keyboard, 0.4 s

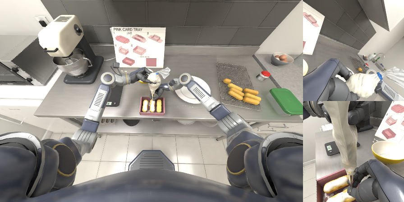R 12 574 378, -46 76 -45, -71 0 71, 2, tips 15 38 125, 24 55 125, 6 55 125, -10 40 65, -21 39 59. L 21 405 388, 91 19 -36, -37 4 -93, 3, tips 14 -28 124, 23 -46 124, 7 -46 125, -10 -43 56, -22 -42 51. Base. Head 0 58. Camera 639, 0 85 53, 100 0 0

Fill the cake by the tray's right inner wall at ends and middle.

R> x1 L> x3 thumb 0 4 1 index 1 -1 0 middle -1 -1 1
